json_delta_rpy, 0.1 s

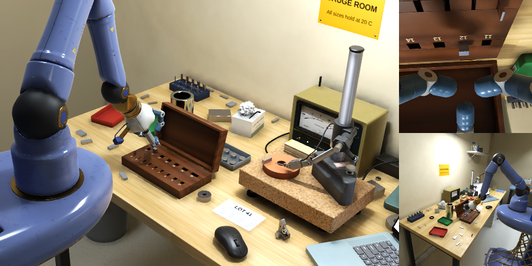R 510 148 89, 60 6 -80, 39 85 35, 21, tips 0 -18 133, 16 9 133, -16 9 132. Base. Camera -496 -993 942, 63 60 -48, 70 -71 3

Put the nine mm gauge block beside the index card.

{"arm": {"position": {"x": -2.2, "y": -1.0, "z": 7.9}, "rotation": {"roll": -0.1, "pitch": 6.3, "yaw": 0.3}}}
